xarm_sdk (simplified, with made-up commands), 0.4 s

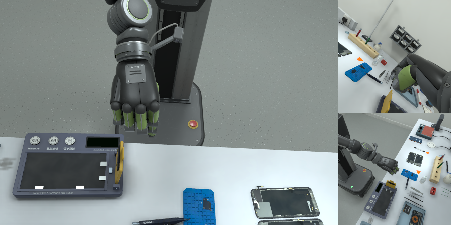R 577 -72 170, 38 13 -92, 92 6 39, 0, tips 23 46 76, 21 53 110, 6 50 71, -12 46 63, -27 44 58. Camera 915 -90 686, -59 8 -80, 0 99 10
arm.set_servo_cartesian([577.2, -72.2, 170.3, 156.9, -5.7, 96.3])
arm.set_gripper_position(0)
arm.move_thumb(22.8, 46.0, 76.2)
arm.move_index(20.7, 53.1, 109.9)
arm.move_middle(6.1, 50.3, 70.6)
arm.move_ring(-12.0, 46.2, 63.5)
arm.move_little(-26.9, 43.7, 57.9)

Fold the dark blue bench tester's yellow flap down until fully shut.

arm.set_servo_cartesian([578.6, -72.8, 158.8, 159.8, -0.2, 99.7])
arm.move_thumb(22.6, 46.3, 76.6)
arm.move_index(20.6, 52.6, 110.1)
arm.move_middle(6.1, 50.3, 70.5)
arm.move_ring(-12.1, 46.0, 63.5)
arm.move_little(-26.8, 43.7, 57.9)
